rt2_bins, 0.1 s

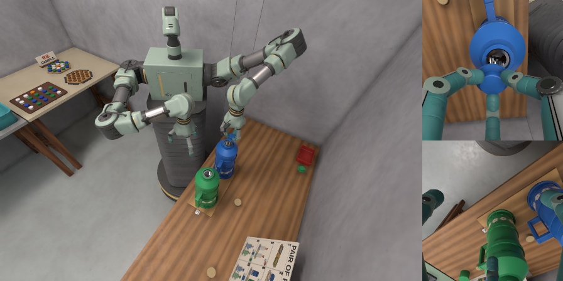R 348 62 296, 0 0 -100, 11 99 0, 127, tips 0 -72 147, 62 35 147, -62 36 147. L 329 282 333, 0 1 -100, -14 -99 -1, 25, tips 0 20 146, 18 -10 146, -19 -11 146. Base. Camera 923 148 1025, -63 4 -78, 1 100 4

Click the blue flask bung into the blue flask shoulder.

0 128 128 128 128 128 128 27 128 128 128 128 128 128 128 128 128 128 128 127 128 128 128 236 128 128 128 128 128 128 128 128 128 128 128 128
